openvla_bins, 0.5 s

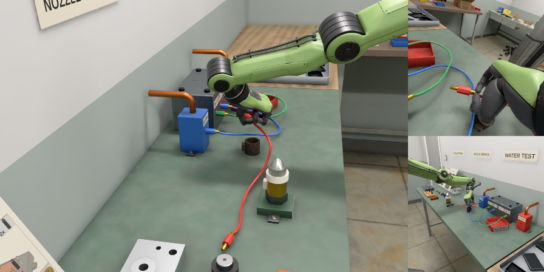R 138 -31 1140, -1 72 69, 98 -14 16, 0, tips 18 39 106, 19 55 107, 7 45 63, -11 43 56. Base. Camera 1417, -5 -89 -45

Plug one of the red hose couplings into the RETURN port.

128 128 128 128 128 128 2 128 128 128 128 128 128 128 128 128 128 128 128 60 137 73
